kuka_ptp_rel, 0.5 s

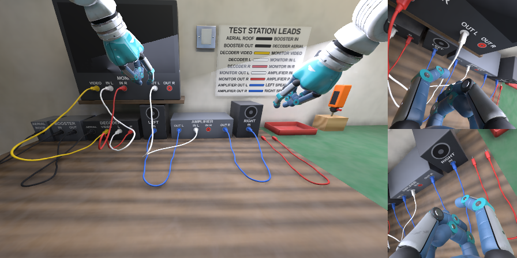R joints 101 75 -103 117 -116 41 60, 544 -254 999, 61 20 -76, -73 -24 -65, 0, tips 0 18 96, 15 0 123, 0 -16 67, -15 0 123. L joints 101 58 -88 105 -111 58 65, 580 151 1061, 64 -16 -76, 73 -19 65, 0, tips 0 -17 96, 15 0 123, 0 16 68, -15 0 123. Torso joints 427. Base. Head 0 20. Camera 170 0 1060, 94 0 -35, 0 -100 0

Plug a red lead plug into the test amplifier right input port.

R: PTP_REL {A1 -11.43, A2 -10.52, A3 -1.16, A4 -17.55, A5 -9.35, A6 -5.34, A7 7.67}
L: PTP_REL {A1 1.25, A2 15.15, A3 1.72, A4 16.07, A5 9.70, A6 -8.08, A7 -16.95}
SET_torso({t1 -1.9})
